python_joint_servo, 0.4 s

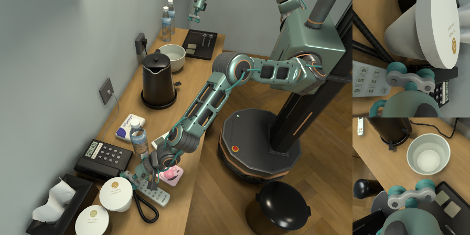R joints 145 22 42 97 17 -41 129, 569 -66 244, 17 52 -84, 86 -49 -13, 40. L joints 117 27 -44 71 -26 12 -112, 624 732 45, 67 42 -61, 73 -21 65, 40. Torso joints 488. Camera 396 957 748, 15 -61 -78, -97 -25 1
right.servo_j([2.523, 0.377, 0.732, 1.692, 0.291, -0.713, 2.252])
right.gripper.move(0.040)
left.servo_j([2.035, 0.463, -0.776, 1.242, -0.450, 0.205, -1.962])
left.gripper.move(0.040)
torso.move(0.488)

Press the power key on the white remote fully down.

right.servo_j([2.523, 0.375, 0.732, 1.691, 0.291, -0.714, 2.252])
left.servo_j([2.038, 0.463, -0.778, 1.243, -0.452, 0.203, -1.961])
